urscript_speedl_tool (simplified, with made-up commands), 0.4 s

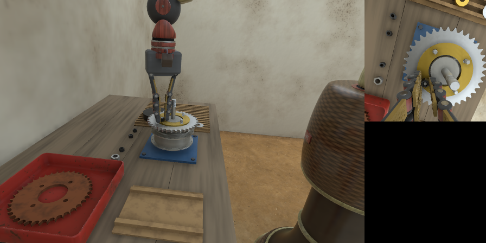R -46 229 571, 0 100 0, 97 0 24, 13. Camera 356, 2 40 92, 100 -6 0

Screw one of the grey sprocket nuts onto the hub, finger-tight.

speedl(in_tool([0.001, -0.001, 0.000, 0.00, 0.00, 2.10]), a=5)
rq_move(238)
